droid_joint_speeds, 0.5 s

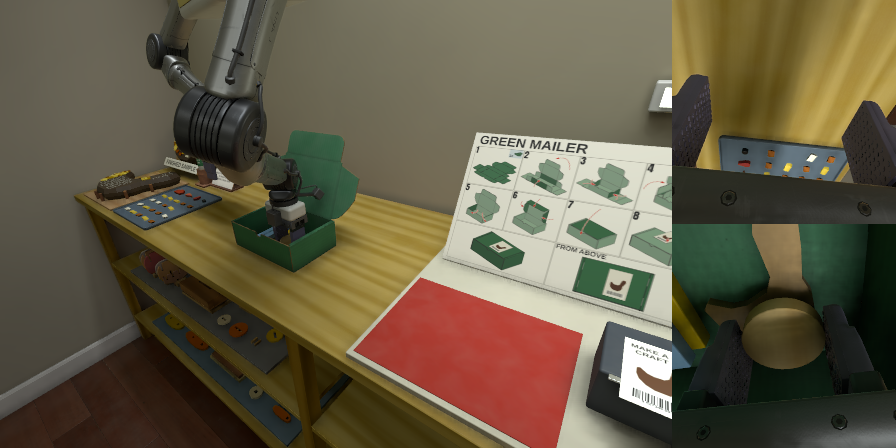R joints -33 9 -47 93 -20 -65 36, 16 -35 47, 0 0 -100, 30 -95 0, 52. L joints -33 53 -67 128 -14 -70 8, -43 224 183, 0 0 -100, -95 -30 0, 94. Torso joints 751. Base. Camera -263 -781 478, 44 78 -45, 85 -52 -7

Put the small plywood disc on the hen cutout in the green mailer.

[0.05, -0.03, 0.01, -0.16, 0.00, 0.11, 0.02, 0.30, 0.00, 0.00, 0.00, 0.00, 0.00, 0.00, 0.00, 0.00, 0.000, 0.000, 0.000, 0.000]
